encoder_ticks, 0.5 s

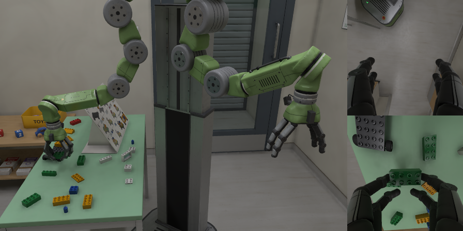R joints 47 -22 38 66 150 100 -20, 301 -424 802, 1 2 -100, -54 84 1, 58, tips 18 -36 147, 18 38 147, -18 19 144, -18 -19 144. L joints 75 -27 84 61 73 -162 -51, 179 555 1081, 0 0 -100, -65 76 0, 126, tips 18 74 147, 18 -74 147, -18 -74 147, -18 74 147. Torso joints 848. Base. Camera 1001 642 1507, -78 -49 -40, -53 85 0
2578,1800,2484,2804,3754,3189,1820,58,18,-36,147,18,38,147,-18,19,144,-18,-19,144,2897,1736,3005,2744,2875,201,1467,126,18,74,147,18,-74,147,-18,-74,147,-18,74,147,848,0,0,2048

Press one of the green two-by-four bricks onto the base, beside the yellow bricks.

2790,1968,2431,2668,3756,3162,1744,44,18,-24,145,18,21,144,-18,18,144,-18,-18,144,2897,1736,3005,2745,2874,201,1467,126,18,74,147,18,-74,147,-18,-74,147,-18,74,147,847,0,0,2048
